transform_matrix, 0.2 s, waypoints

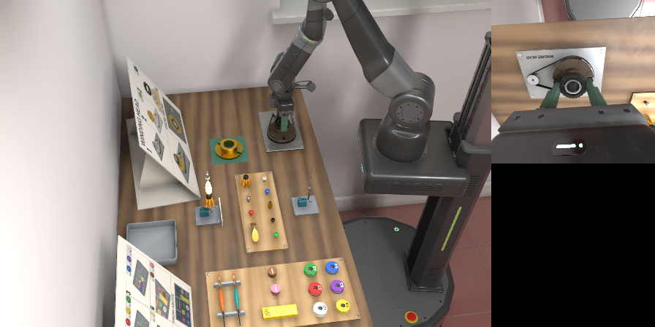R 417 -159 66, 0 0 -100, -21 98 0, 51. Camera 467 1254 1341, 3 -69 -72, -100 -5 0
matrix: -0.977 -0.214 0.003 0.417 -0.214 0.977 0.001 -0.159 -0.003 0.000 -1.000 0.066; gripper: 0.051

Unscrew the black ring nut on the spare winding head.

matrix: -0.745 -0.667 0.001 0.415 -0.667 0.745 0.002 -0.159 -0.003 0.001 -1.000 0.067; gripper: 0.041
